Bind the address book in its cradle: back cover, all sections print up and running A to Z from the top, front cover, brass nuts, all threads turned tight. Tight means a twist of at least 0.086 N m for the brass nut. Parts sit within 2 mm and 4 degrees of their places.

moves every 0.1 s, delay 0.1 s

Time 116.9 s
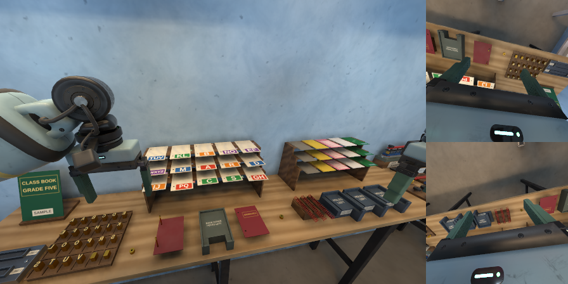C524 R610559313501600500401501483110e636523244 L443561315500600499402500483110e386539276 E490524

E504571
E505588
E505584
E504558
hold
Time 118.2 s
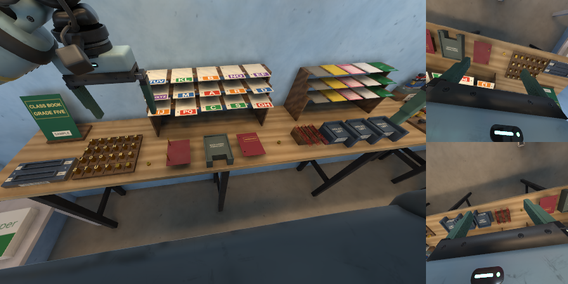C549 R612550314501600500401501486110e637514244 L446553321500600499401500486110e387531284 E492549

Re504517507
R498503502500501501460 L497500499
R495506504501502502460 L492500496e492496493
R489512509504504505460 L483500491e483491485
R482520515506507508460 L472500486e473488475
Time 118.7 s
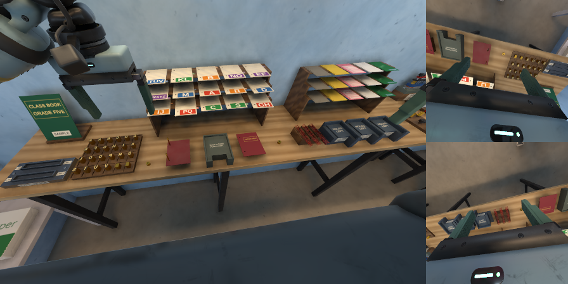C549 R612551315500600501401500487101e638520246 L445553321500600499401500486110e385530283 E492549

R477528520508510511460 L462501482e467486466
R474528522509511512462e505531506 L457499479e465484459
R473530524510511512500e503523503 L454500477e466485453
R473531524510511512500e502513499 L453500477e469491454
R473530524510511513500e501506498 L453499478e473501458
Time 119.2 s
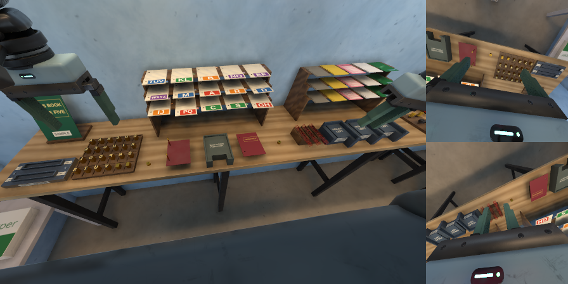C549 R600566326482597517402481503027e640533249 L424553311500600500401500486110e368523264 E492549

R474531524509511513500e500503500 L454501478e476509461
R474530525510511513500e500505502 L456500479
R474529523510511512500 L460500480
R472528521510511512500 L467500484
R469528518509511513500 L478501490
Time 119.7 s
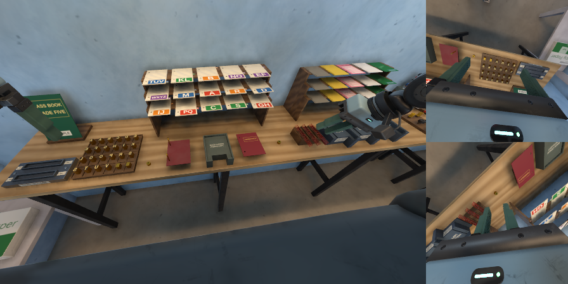C549 R585582339466586539411457517027e641538250 L400553300500600500401500486110e357527243 E492549

R466525516510511513500 L489500495
R463523512510511512500 L496500498
R457519506509511512500
R452515500509511513500
R448512494509511512500
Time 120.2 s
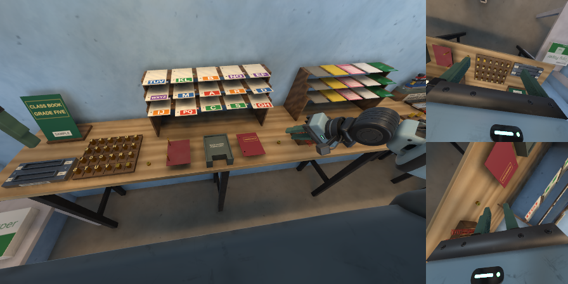C549 R566595347458568560428435524027e639554255 L394553297500600499401499486110e355529238 E492549

R448507490509510511500
R447504488509509511500
R447503486508509510500
R446503485508509510500
R446502485508509510500e440567495
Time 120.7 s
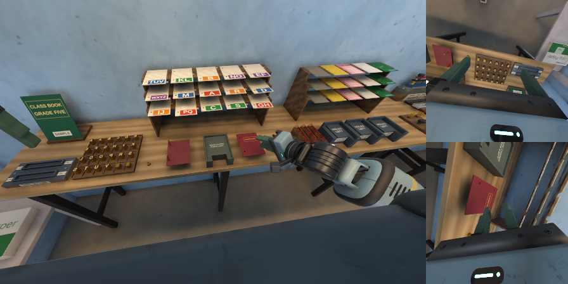C549 R541599342458550576446419523027e624589258 L394553297499600499401499486110e355529238 E492549

R447502485508509510500e436558490
R448501485508509510500e433550484
R448501484508509510500e431542477
R447502484508509510500e431533473
R448502484508509509500e433524470
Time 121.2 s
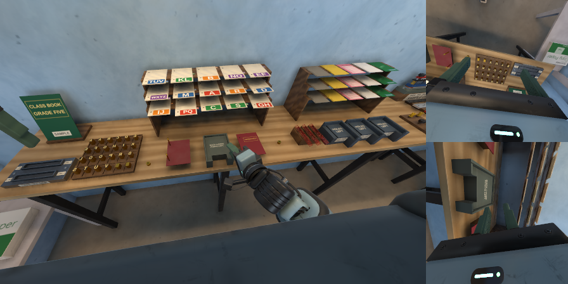C549 R510600333465529589469407518027e590618251 L394553297499600499401499486110e355529238 E492549

R448502484508509509500e436516469
R448502484508509510500e439509470
R448502483508508510500e444503475
R450504484507508509500e457499495
R455508486507508509500e467497512
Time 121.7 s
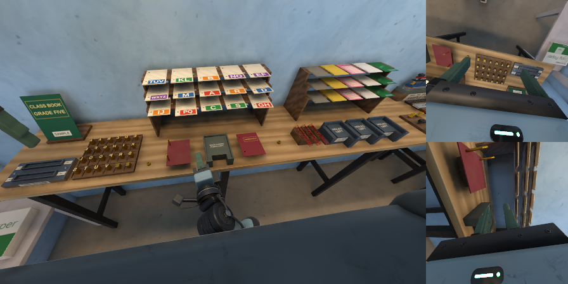C549 R482602325477511597488401508027e556626236 L394553297499600499401499486110e355529238 E492549

R465516492506506507500e477497515
R478524498504503505500e487498509
R489526502e495498505
R496522502e500499503
R500514502
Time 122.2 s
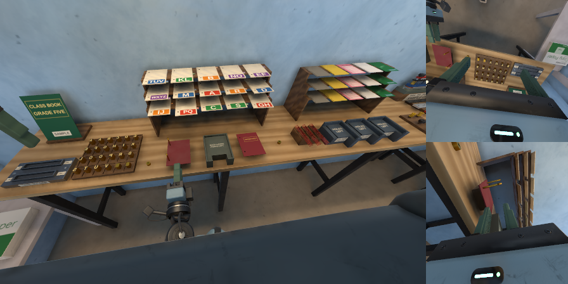C549 R466610322485500599500400500027e545625241 L394553297499600499401499486110e355528238 E492549

R501507502
hold
hold
hold
R500500500500501500500
hold
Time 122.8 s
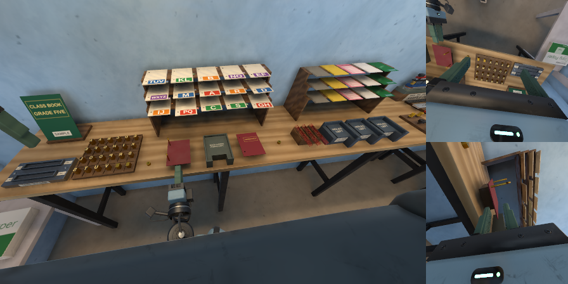C549 R466615323485500599500400500027e545625241 L394553297499600499401499486110e355529238 E492549

hold
hold
R501501505
R502503511
R503505518
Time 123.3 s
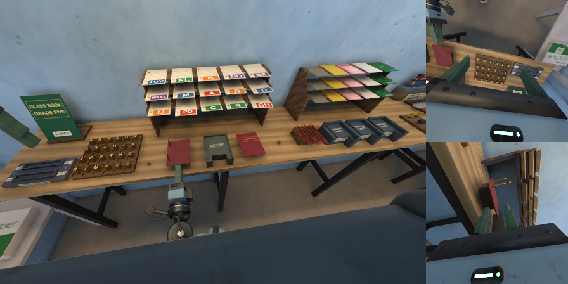C549 R466616324486500599500400500027e545625242 L394553297499600499401499486110e355529238 E492549

R502505521
R501504519
R499501514
R499500507
hold
